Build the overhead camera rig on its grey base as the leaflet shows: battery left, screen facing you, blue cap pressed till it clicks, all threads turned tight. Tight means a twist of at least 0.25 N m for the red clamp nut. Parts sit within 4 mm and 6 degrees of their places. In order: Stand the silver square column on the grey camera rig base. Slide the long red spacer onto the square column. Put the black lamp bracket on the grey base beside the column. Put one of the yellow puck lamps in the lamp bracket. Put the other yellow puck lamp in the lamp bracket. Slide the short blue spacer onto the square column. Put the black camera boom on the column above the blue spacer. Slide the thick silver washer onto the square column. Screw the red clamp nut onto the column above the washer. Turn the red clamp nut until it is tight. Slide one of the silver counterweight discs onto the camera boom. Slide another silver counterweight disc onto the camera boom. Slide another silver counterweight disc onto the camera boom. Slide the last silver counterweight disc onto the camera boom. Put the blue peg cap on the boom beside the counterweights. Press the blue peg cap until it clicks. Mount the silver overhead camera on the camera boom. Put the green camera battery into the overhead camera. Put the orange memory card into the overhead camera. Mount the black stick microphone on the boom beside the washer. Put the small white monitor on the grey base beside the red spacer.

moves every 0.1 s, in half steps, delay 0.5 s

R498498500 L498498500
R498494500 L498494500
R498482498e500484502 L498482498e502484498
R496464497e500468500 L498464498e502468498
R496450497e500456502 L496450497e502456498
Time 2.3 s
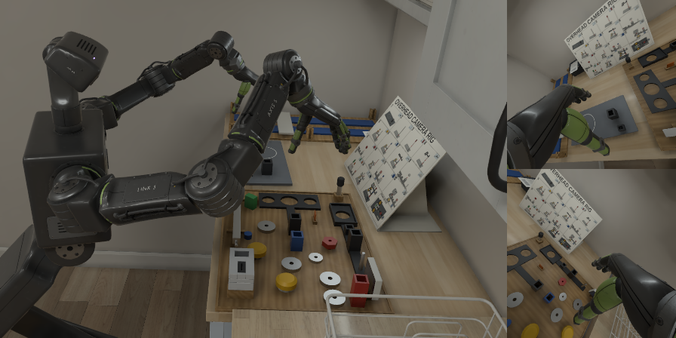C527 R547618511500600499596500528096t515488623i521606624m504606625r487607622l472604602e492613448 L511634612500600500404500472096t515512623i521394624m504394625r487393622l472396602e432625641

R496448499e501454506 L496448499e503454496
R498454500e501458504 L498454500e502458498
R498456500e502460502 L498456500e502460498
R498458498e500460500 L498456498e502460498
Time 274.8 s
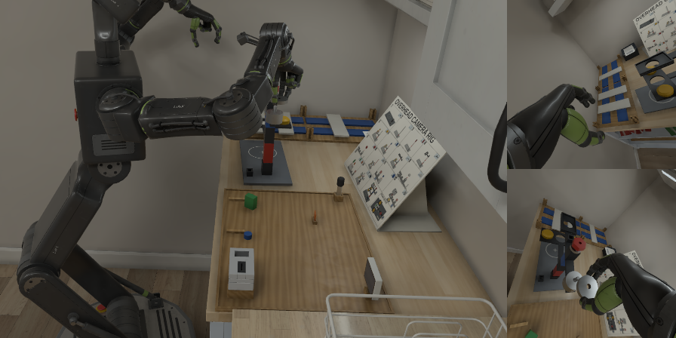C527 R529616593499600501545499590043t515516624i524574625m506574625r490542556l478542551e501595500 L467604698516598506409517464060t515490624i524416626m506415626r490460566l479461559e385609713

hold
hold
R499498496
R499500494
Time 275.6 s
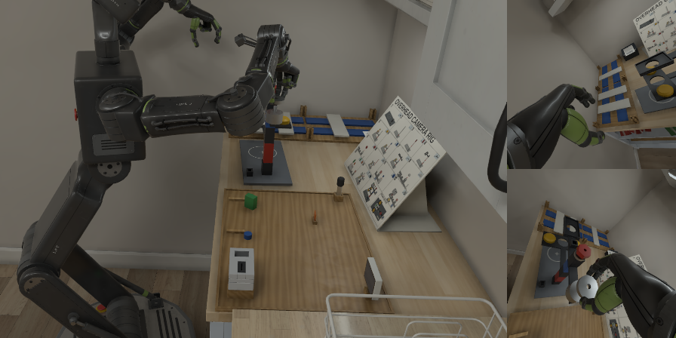C527 R527619597499600502544499590043t515516624i524574625m506574625r490542556l478542551e502595503 L467604698516598506409518464060t515490624i524416626m506415626r490460566l479461559e384609713

R496500497498500500500
R494506499498500502500
R494508499
R496508497
R499508496
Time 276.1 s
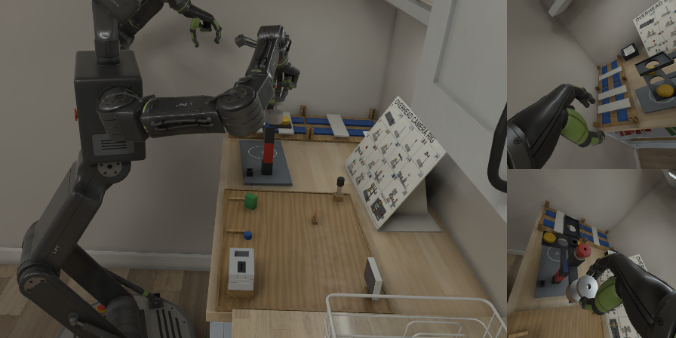C527 R528619597499600502544499590043t515516624i524574625m506574625r490542556l478542551e502596503 L467604698516598506409518464060t515490624i524416626m506415626r490460566l479461559e384609713

R499508496
R499508496
R498510498
R498510498
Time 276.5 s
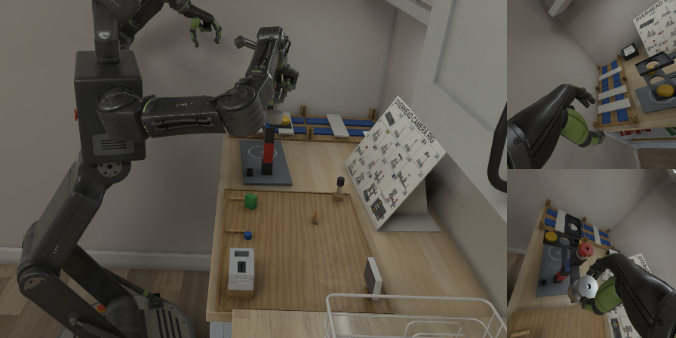C527 R527621597498600501544500590043t515516624i524574625m506574625r490542556l478542551e503596503 L467604698516598506409517464060t515490624i524416626m506415626r490460566l479461559e384609713

R498508498
R499508496
R499508496
R498508498
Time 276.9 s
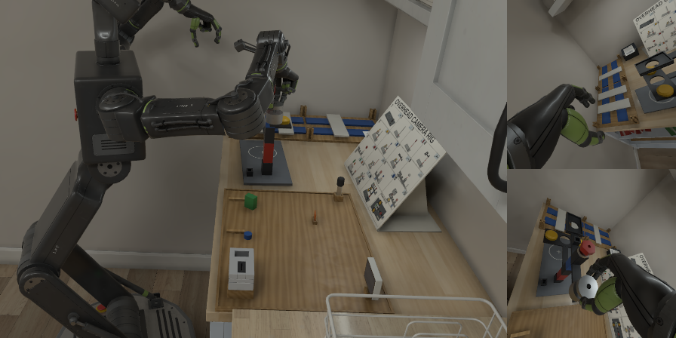C527 R527624597498600501544500590043t515516624i524574625m506574625r490542556l478542551e503597502 L467604698516598506409518464060t515490624i524416626m506415626r490460566l479461559e384609713

R498506498
R498502498
hold
hold
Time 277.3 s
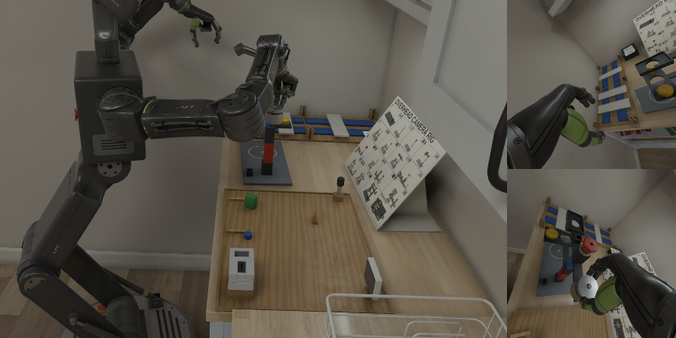C527 R527626597498600501544500590043t515516624i524574625m506574625r490542556l478542551e503598502 L467604698516598506409517464060t515490624i524416626m506415626r490460566l479461559e384609713

R498500498t500513498i500494499m500495499
Rt500505500i500498500m500498500
Rt500499500i500501500m500501500
Rt500497500i500503500m500503500
Rt500496500i500505500m500505500
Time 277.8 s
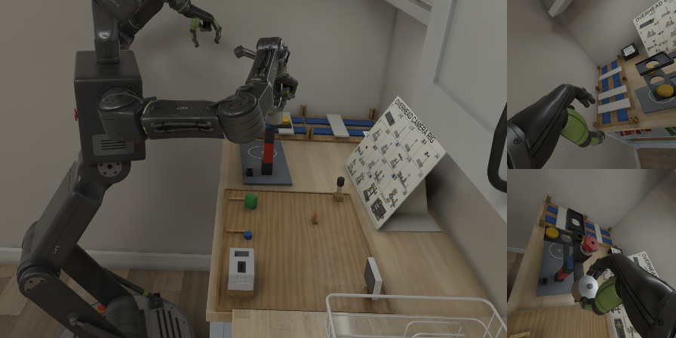C527 R527628597498600501544500590044t515515624i524574626m506574625r490542556l478542551e503599502 L467604698516598506409518464060t515490624i524416626m506415626r490460566l479461559e384609713

Rt501493500i500509500m500509500r500498503l500500502
Rt501495500m500507500r500498506l501498505
Rt500499500m500504500r500500505l500499503
R498494498r500500503l501498505
R498474498r500500502
R497450493t500501500r500500502
R496438473500504498500r500500502l500500502e488470488
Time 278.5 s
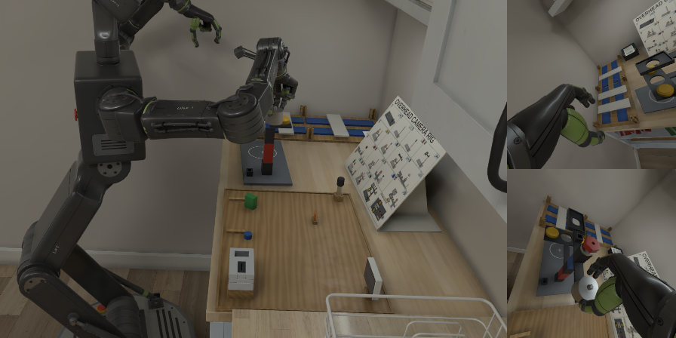C527 R527628597498600501544500590054t515510625i524579626m506580625r490542557l478542552e503599502 L467604698516598506409517464060t515490624i524416626m506415626r490460566l479461559e385609713

R494436448502510498500r500500502
R492448422502520498500
R491464405505528497500r500500502
R492476399505532497500
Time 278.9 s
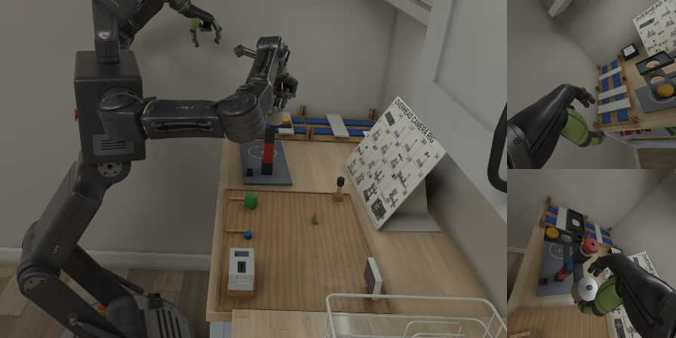C527 R527624597498600501544500590060t515509624i524584625m506584625r490541563l479539558e503597502 L467604698516598506409517464060t515490624i524416626m506415626r490460566l479461559e385609713

R492482401505532497500
R491486407503534494500e448506433
R490488411503534494500e447506439
R490488413503534496500
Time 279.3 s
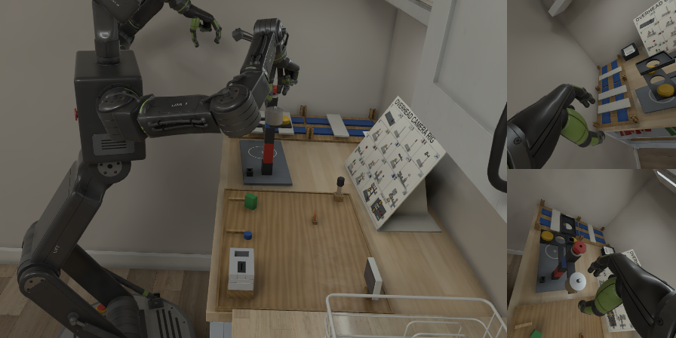C527 R526613587499600502551499586059t515510624i524584625m506584625r490541565l479539560e499594495 L467605698516598506409517464060t515490624i524416626m506415626r490460566l479461559e384609713

R492488414503534496500
R492490412501534494500
R490490409501534494500
R489490407501534494500
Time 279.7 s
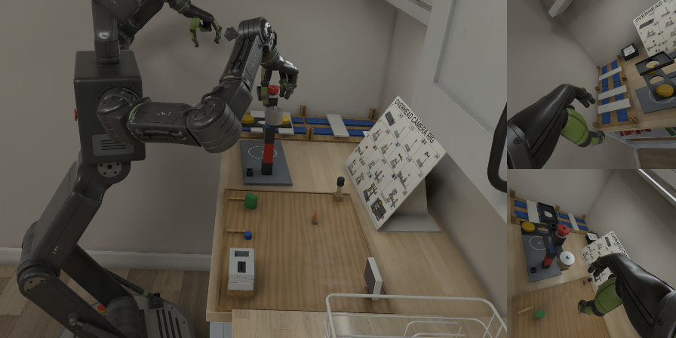C527 R525609564505600506573493568059t515510624i524584625m506584625r490541566l479539560e485596476 L467604698516598506409517464060t515490624i524416626m506415626r490460566l479461559e385609713

R489490403501534494500
R491490407501530494500
R491490416501524496500
R493492432498514498500
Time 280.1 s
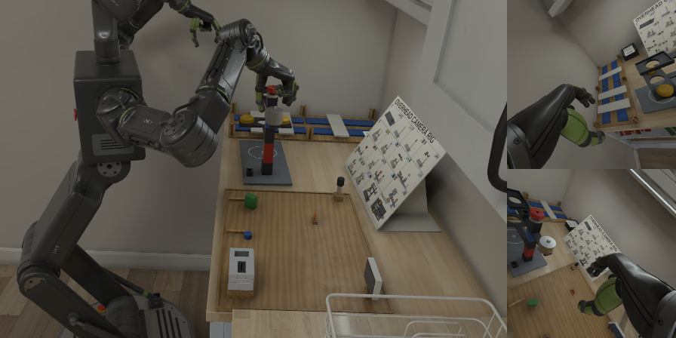C527 R524607548509599506586489550059t515510624i524584625m506584625r490541566l479539560e477599468 L467604698516598506409518464060t515490624i524416626m506415626r490460566l479461559e384609713

R494492448498508500500
R497494471
hold
hold
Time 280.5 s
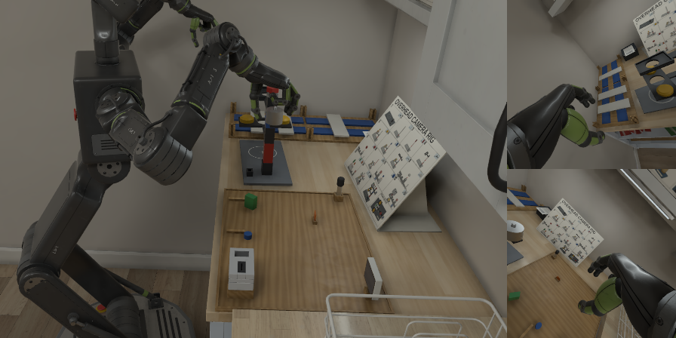C527 R522605525516599505595483525059t515510624i524584625m506584625r490541566l479539560e463606459 L467604698516598506409518464060t515490624i524416626m506415626r490460566l479461559e384609713

hold
hold
hold
R500500502
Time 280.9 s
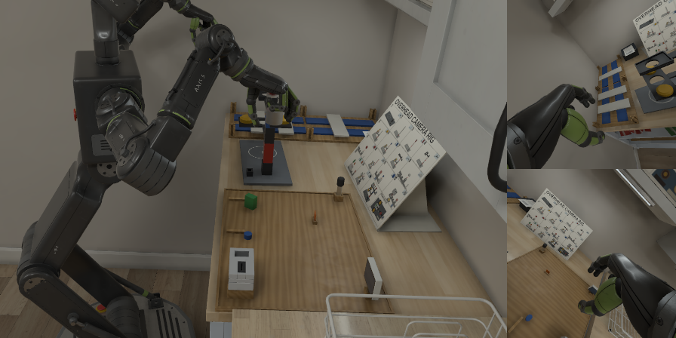C527 R521604515516599504597483520059t515510624i524584625m506584625r490541566l479539560e460608457 L467604697516598506409518464060t515490624i524416626m506415626r490460566l479461559e384609713

hold
hold
R500498500
hold
hold
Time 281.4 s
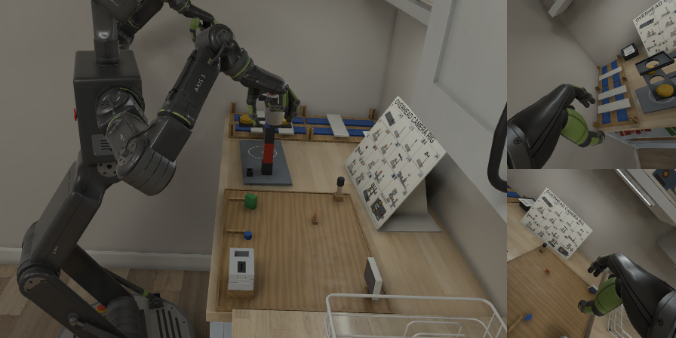C527 R521604516516599503597483520059t515510624i524584625m506584625r490541566l479539560e460608457 L467604698516598506409518464060t515490624i524416626m506415626r490460566l479461559e384609713

B500496498
B499487494
B497477489
B496468485
B495460481
B493453478
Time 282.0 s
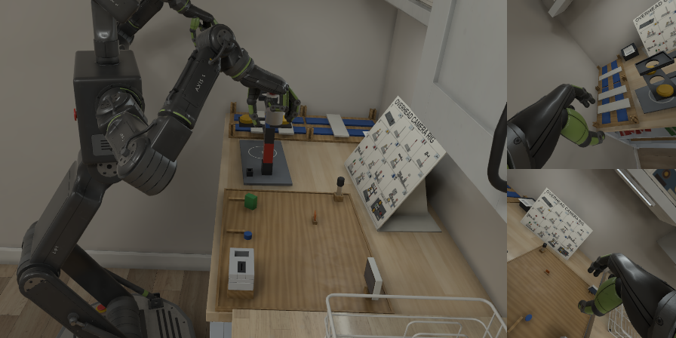C527 R521604516516599503597483520059t515510624i524584625m506584625r490541566l479539560e460608457 L467604698516598506409518464060t515490624i524416626m506415626r490460566l479461559e385609713

B492448475
B492444473
B492441472
B492439472
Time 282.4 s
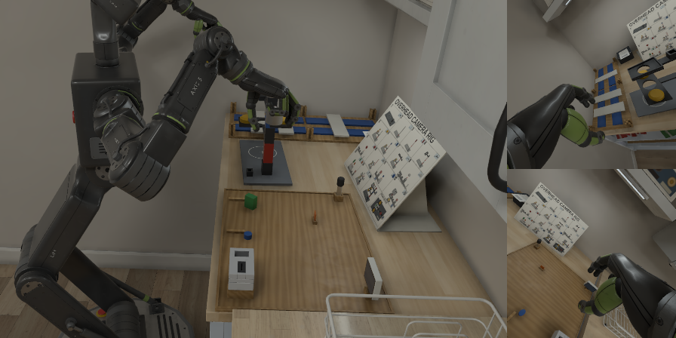C527 R521604505516599502597483517059t515510624i524584625m506584625r490541566l479539560e457608447 L472605688517598505407517466060t515490624i524416626m506415626r490460566l479461559e391609705

B492440472
B492442472
B492446474
B493451477
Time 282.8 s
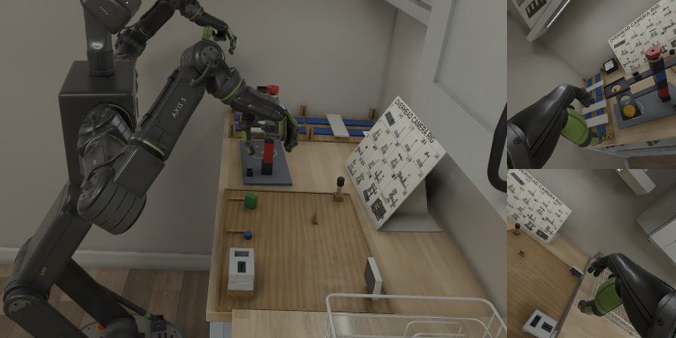C527 R518604473516599502598483510059t515510624i524584625m506584625r490541566l479539560e451608421 L483604660517598505405518473060t515490624i524416626m506415626r490460566l479461559e402609684

B494458480
B496465483
B497474488
B498483492
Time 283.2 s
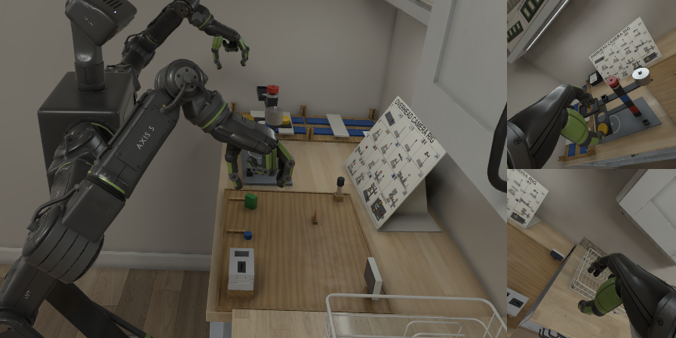C527 R511604433517599500599483500059t515510624i524584625m506584625r490541566l479539560e438608385 L494604622517598503403517482060t515490624i524416626m506415626r490460566l479461559e417609652

hold
hold
hold
hold
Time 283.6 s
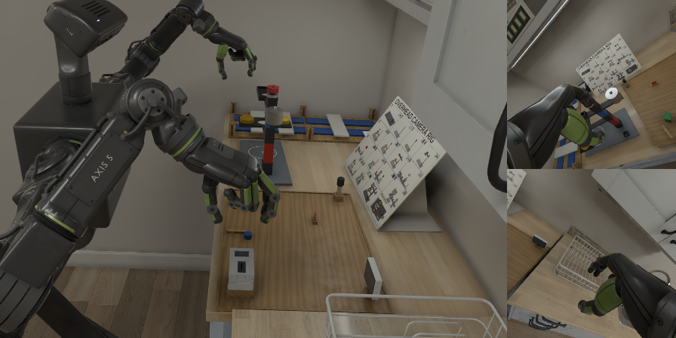C527 R505604410517599499598483495059t515510624i524584625m506584625r490541566l479539560e431608368 L498604599518598502402518488060t515490624i524416626m506415626r490460566l479461559e423609635

hold
hold
hold
hold
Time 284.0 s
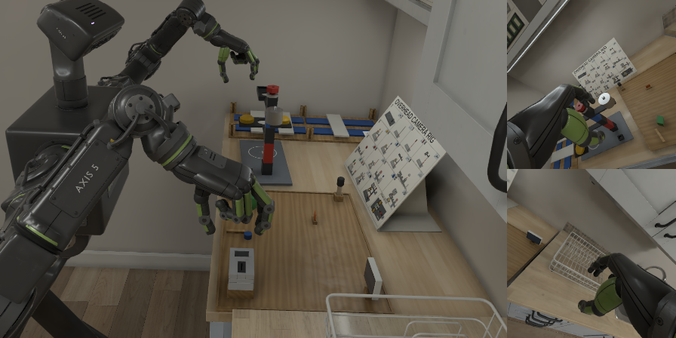C527 R504604406517599499598483494059t515510624i524584625m506584625r490541566l479539560e430608366 L499604596517598502402518489060t515490624i524416626m506415626r490460566l479461559e423609633

hold
L502518484500504500500t500495500i500504500m500505500
L506538459500508502500t500488500i500511500m500513500
L510556439498514502500i500511500
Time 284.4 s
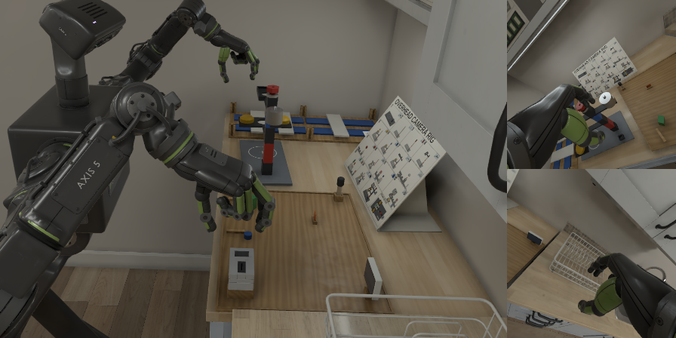C527 R504604407517599499598483494059t515510624i524584625m506584625r490541566l479539560e429608366 L499604596517598502402518489060t515490624i524416626m506415626r490460566l479461559e424609633

L512566426498522504500t500493499i499503499m500504499
L512572422499528506500t500498500i500503500m500502500
L514572422499532506500t500495499i499506499m500505499r500500499
L514572422499534506500t501486497i499511498m500510497r500500497l500500498
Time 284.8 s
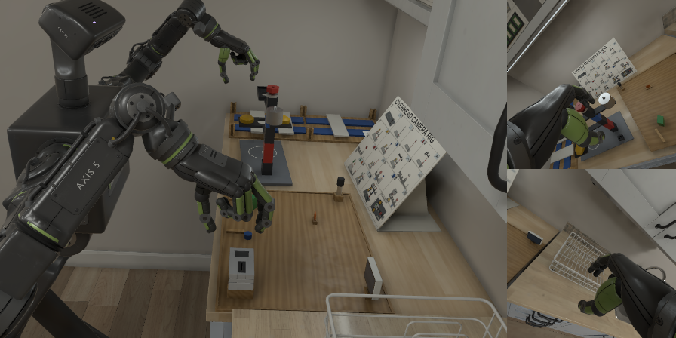C527 R504604407517599499598483494059t515510624i524584625m506584625r490541566l479539560e429608366 L500607594517598502402517491054t515488625i524418626m506418626r490460566l479461559e424609633

L514572420499536506500t500501500i500500499m500499500r499500500l500500501
L514572422499536506500i501496501m500496501r500500501l500500501
L514572422501538506500
L514572424501538506500e558512482
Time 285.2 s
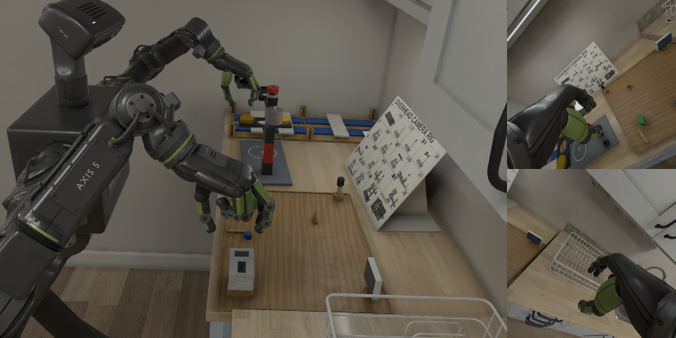C527 R504604407517599499598483494059t515510624i524584625m506584625r490541566l479539560e429608366 L502622578513599499401513508036t515479624i524427626m506427626r490460566l479461559e428610633

L514572424501536506500e562514481
L512574424500536504500e566520473
L512576424502534504500
L512576426502532504500
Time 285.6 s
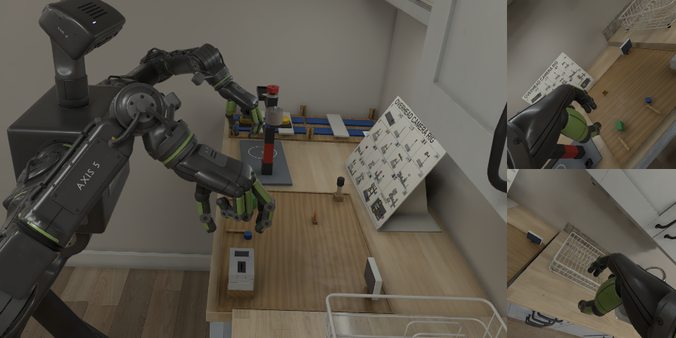C527 R504604407517599499598483494059t515510624i524584625m506584625r490541566l479539560e429608366 L505636562508600496405509531031t515476624i524430625m506430625r490460565l479461559e436612632

L511578430502530504500
L510578439502524502500
L507574449500518502500
L503564470500512500500
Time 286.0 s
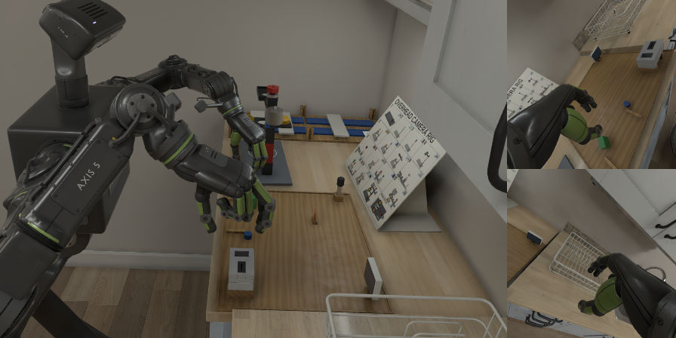C527 R504604407517599499598483494059t515510624i524584625m506584625r490541566l479539560e429608366 L508652546502600496417504556035t515479624i524428626m506428625r490460566l479461560e450615627

L501550488
L498526498
L498506502
hold
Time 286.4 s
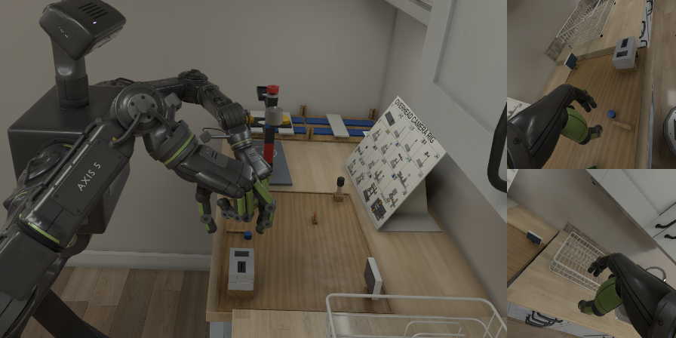C527 R504604407517599499598483494059t515510624i524584625m506584625r490541566l479539560e429608366 L511670530498600499432500573035t515479624i524428626m506428625r490460566l479461560e464623618

hold
hold
hold
hold
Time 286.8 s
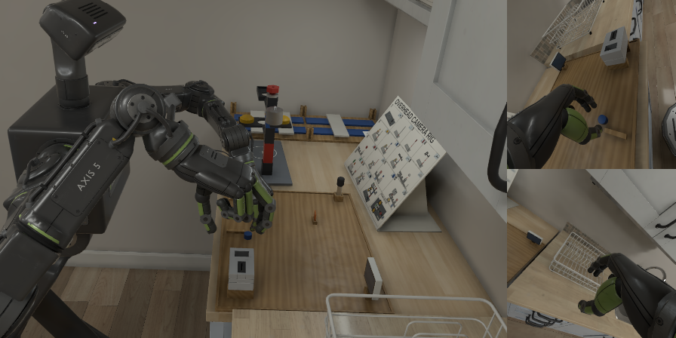C527 R504604407517599499598483494059t515510624i524584625m506584625r490541566l479539560e429608366 L512681526498600499436499577035t515479624i524428626m506428625r490460566l479461560e467629615

L498498504
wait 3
E509500
E532500
E565500
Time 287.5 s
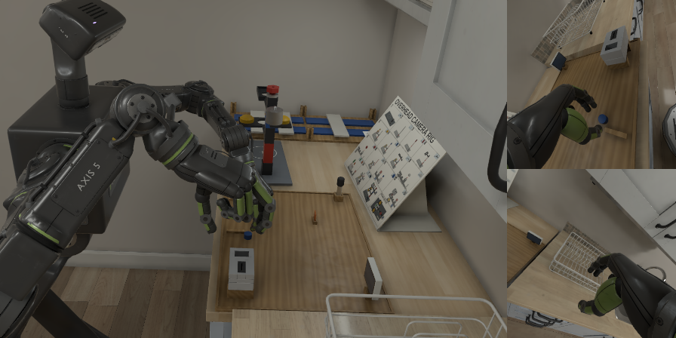C527 R504604407517599499598483494059t515510624i524584625m506584625r490541566l479539560e429608366 L512681526498600499436500577035t515479624i524428626m506428625r490460566l479461560e467629615

E594500
E609501
E603501
E578501
hold
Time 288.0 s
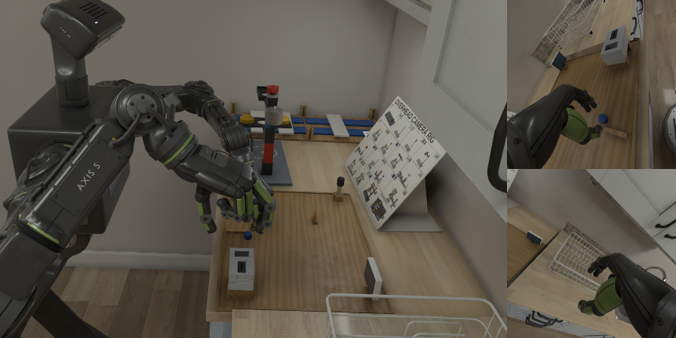C527 R504604407517599499598483494059t515510624i524584625m506584625r490541566l479539560e429608366 L512681526498600499436500577035t515479624i524428626m506428625r490460566l479461560e467629615

hold
hold
hold
hold
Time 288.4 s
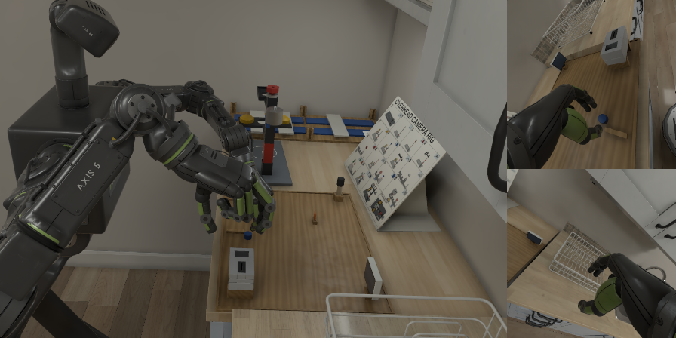C527 R504604407517599499598483494059t515510624i524584625m506584625r490541566l479539560e429608366 L512681526498600499436500577035t515479624i524428626m506428625r490460566l479461560e467629615

hold
hold
L497510496
L498524492501500498500e507510492
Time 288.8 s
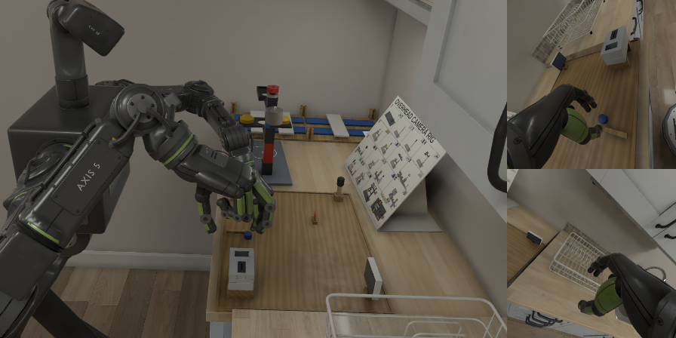C527 R504604407517599499598483494059t515510624i524584625m506584625r490541566l479539560e429608366 L512681526498600499436500577035t515479624i524428626m506428625r490460566l479461560e467629615

L498534492502500497500e507512492
L498534495
L497530498
L497522501
L495518504t500495500i500506500m500505500
L497518505t500496501
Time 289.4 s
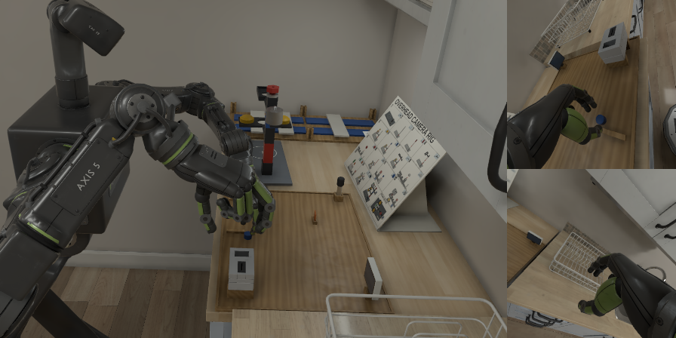C527 R504604407517599499598483494059t515510624i524584625m506584625r490541566l479539560e429608366 L512685525499600499436500577035t515479624i524428626m506428625r490460566l479461560e468630614

Lt501496501i500506500m500505500
Lt501496501i500506500m500505500
Lt501495500i500506500m500505500
Lt501494500i500506500m500505500
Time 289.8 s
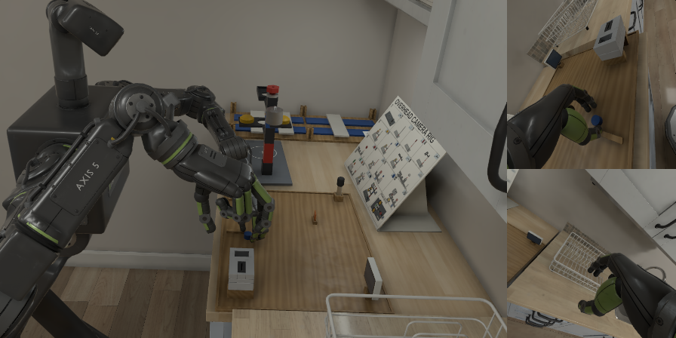C527 R504604407517599499598483494059t515510624i524584625m506584625r490541566l479539560e429608366 L512689524500600500436500577034t514479624i524430626m506430625r490460566l479461560e468632613

Lt501493500i500506500m500505500
Lm500505500
Lt501492500
Lt501491500
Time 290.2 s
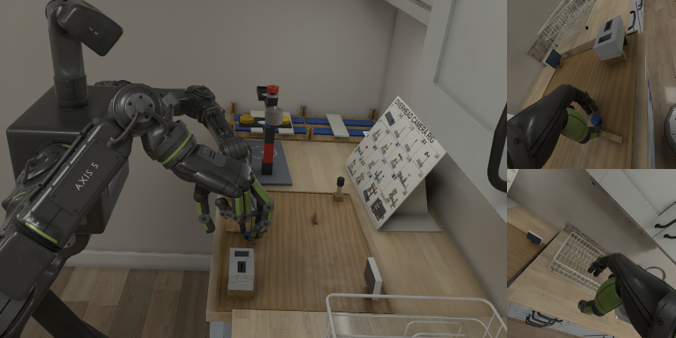C527 R504604407517599499598483494059t515510624i524584625m506584625r490541566l479539560e429608366 L512688524499600500436499577027t514478625i524437626m506436625r490460566l479461560e469632613

Lt501489499
Lt500488499
Lt501487499
Lt501488499
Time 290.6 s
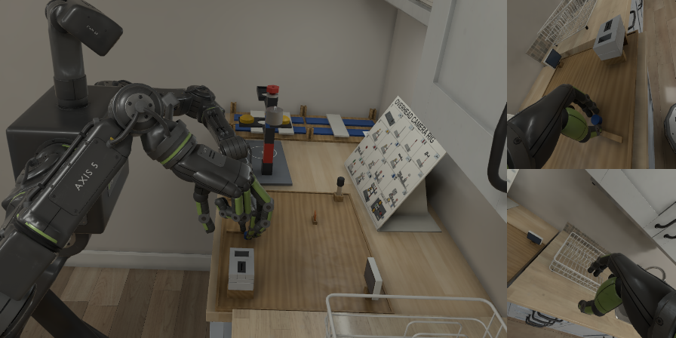C527 R504604407517599499598483494059t515510624i524584625m506584625r490541566l479539560e429608366 L512688524499600501436499577019t514477625i524444626m506442625r490460566l479461560e469632613

Lt501483496i499503498m500504498l500500499
Li499506498m500505498r500499498l500499498
L501518503r500500497l501500497
L502502501l501500497
L502482501r500500497
L502462501i499503499m500505498l500499498
L499456502i499500500m500502499
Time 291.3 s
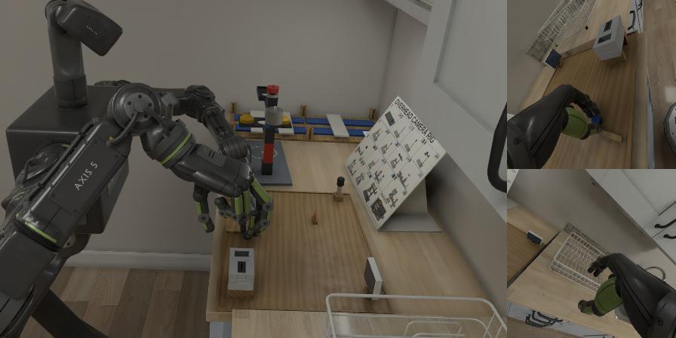C527 R503604407517599499598483494059t515510624i524584625m506584625r490541566l479539560e429608366 L512688524499600501436499577016t514475626i524445625m506444625r490460566l479461559e469632613

L496470503499500497500t501496499i500498500r499499498l500499498
Lt500502502i501494501m500495502r500500502l500500502
Lt500503502
Lr500500502
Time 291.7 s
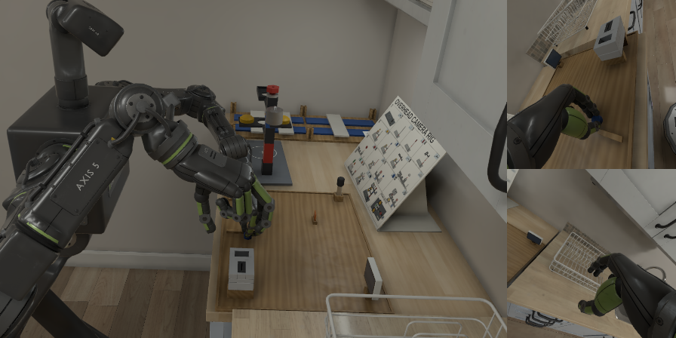C527 R504604407517599499598483494059t515510624i524584625m506584625r490541566l479539560e429608366 L512687524499600500436499577003t515465624i523449624m506445625r491460562l479461556e469631613

Lt500504500i500497500m500497500r500500502l500500502
Lt500515500i500486500m500486500
Lt500515500i500485500m500485500r500500502l500500502
Lr500500502
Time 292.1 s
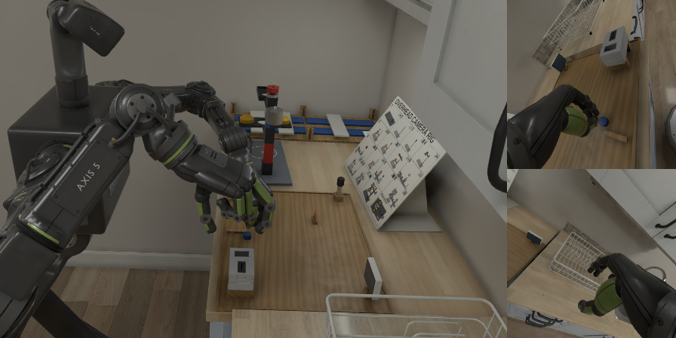C527 R504604407517599499598483494059t515510624i524584625m506584625r490541566l479539560e429608366 L512681524500600500436500577000t515461624i523445625m506445625r490460562l479460556e468629614

Ll500501501
hold
hold
L497486501500502500500
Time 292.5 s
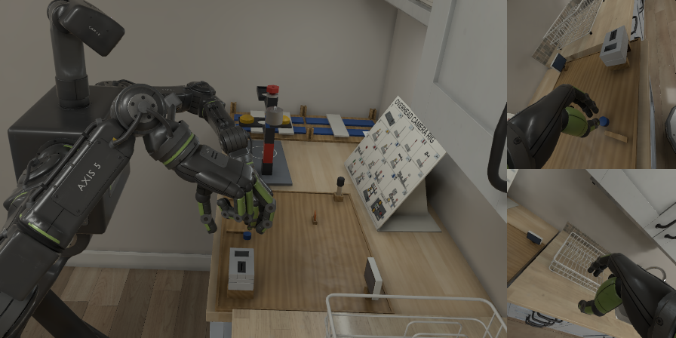C527 R504604407516599499598483494059t515510624i524584625m506584625r490541566l479539560e429608366 L512681524500600500436500577020t515471624i524436625m506435625r490460564l478460558e468629614

L496474500500504500500
L496486500500504500500
L497512501
L497520501500502500500
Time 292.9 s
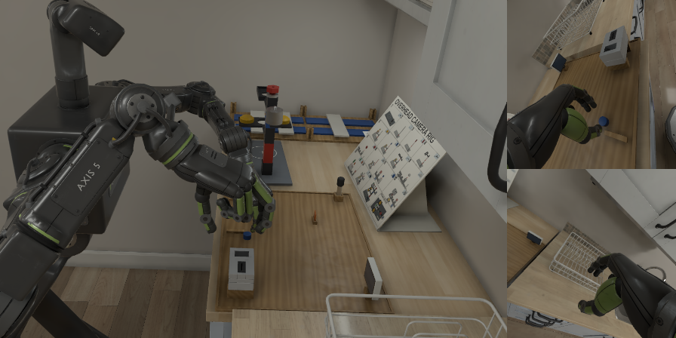C527 R504604407517599499598483494059t515510624i524584625m506584625r490541566l479539560e429608366 L512681524500600500436500577034t515478624i524428625m506428625r490460566l478461559e468629614

hold
hold
hold
L498512503
